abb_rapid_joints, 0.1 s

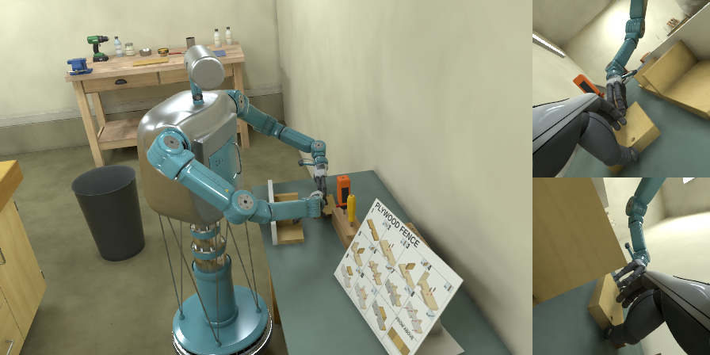R joints 56 0 -76 52 120 -39 -108, 465 165 28, 23 51 -83, -37 83 42, 44, tips 14 15 125, 21 74 125, 4 75 125. L joints 10 52 -22 88 121 -51 -89, 423 266 30, 19 -42 -89, -35 81 -46, 43, tips 15 -16 125, 21 -74 125, 4 -74 125. Torso joints 332. Base. Camera 931 -1375 1055, -37 80 -47, 92 38 -8
T_ROB_R: MoveAbsJ [55.8,0.3,-76.5,52.2,120.0,-38.5,-108.4], vmax, fine, tool0;
T_ROB_R: g_MoveTo 44.3;
T_ROB_R: Set_thumb [13.6,15.1,124.6];
T_ROB_R: Set_index [20.9,74.3,125.2];
T_ROB_R: Set_middle [3.9,74.6,125.0];
T_ROB_L: MoveAbsJ [10.4,52.5,-22.4,88.1,120.6,-51.5,-89.0], vmax, fine, tool0;
T_ROB_L: g_MoveTo 43.3;
T_ROB_L: Set_thumb [15.0,-15.9,124.9];
T_ROB_L: Set_index [21.2,-74.0,125.4];
T_ROB_L: Set_middle [4.0,-74.5,125.3];
Set_torso [332.0];
Set_base [0.0,0.0,0.0];

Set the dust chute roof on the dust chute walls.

T_ROB_R: MoveAbsJ [55.6,-0.1,-76.3,51.8,120.2,-38.8,-108.8], vmax, fine, tool0;
T_ROB_R: g_MoveTo 27.4;
T_ROB_R: Set_thumb [18.1,29.2,123.8];
T_ROB_R: Set_index [21.2,74.5,124.8];
T_ROB_R: Set_middle [4.0,73.9,125.1];
T_ROB_L: MoveAbsJ [10.5,52.0,-22.4,87.8,120.8,-51.6,-89.3], vmax, fine, tool0;
T_ROB_L: g_MoveTo 27.5;
T_ROB_L: Set_thumb [16.0,-28.5,123.7];
T_ROB_L: Set_index [21.2,-74.1,125.4];
T_ROB_L: Set_middle [4.0,-74.4,125.3];
Set_base [0.0,0.1,0.0];
